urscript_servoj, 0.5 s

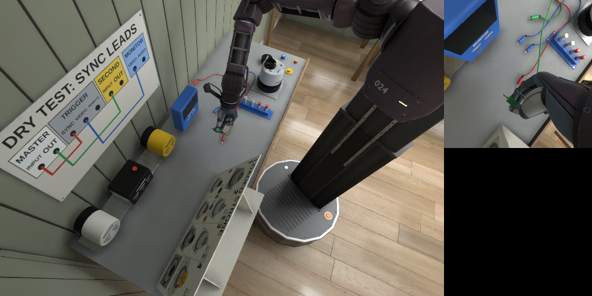R joints 63 72 -106 106 -118 45 16, 395 -318 905, 62 34 -71, -61 -36 -71, 7, tips 13 29 104, 19 50 105, 5 49 105, -8 35 47, -18 36 42. Torso joints 821. Base. Camera 693 81 1644, -31 -38 -87, -83 56 5
servoj([1.0912, 1.2529, -1.8573, 1.8416, -2.0554, 0.7871, 0.2782])
rq_move(231)
set_thumb([0.013, 0.029, 0.104])
set_index([0.019, 0.050, 0.105])
set_middle([0.005, 0.049, 0.105])
set_ring([-0.008, 0.035, 0.047])
set_little([-0.018, 0.036, 0.042])
set_torso([0.821])
set_base([0.000, 0.000, 0.0000])

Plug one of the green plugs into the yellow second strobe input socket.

servoj([1.0888, 1.2614, -1.8586, 1.8437, -2.0551, 0.7792, 0.2730])
rq_move(255)
set_thumb([0.015, 0.049, 0.096])
set_index([0.018, 0.040, 0.101])
set_middle([0.004, 0.040, 0.101])
set_base([0.098, 0.062, 0.0029])
